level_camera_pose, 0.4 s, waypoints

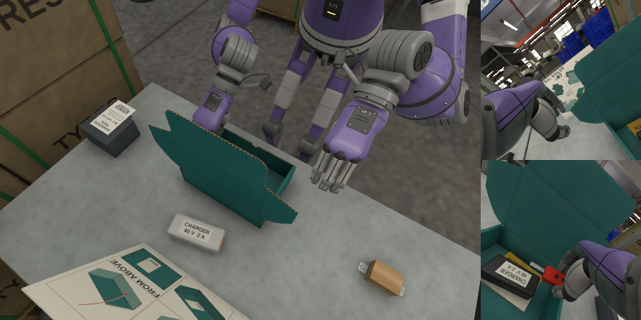R -61 561 386, -11 99 -8, -54 -13 -83, 28, tips 14 26 124, 22 68 125, 4 69 125, -13 63 121. L 160 424 226, -11 97 -23, 53 25 81, 27, tips 15 -26 124, 21 -68 125, 4 -68 125, -13 -69 122. Base. Camera 702, 2 86 51, 100 -2 0
R485640347489599492446487417028t500500500i500500500m500500500r500500500 L540606307489597477553525581027t500500500i500500500m500500500r500500500 B500500500

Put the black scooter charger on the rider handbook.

R497652337490599492446488416013t500512497i500494499m500495499 L541597304486596478553526581027t500501500i500499500m500499500
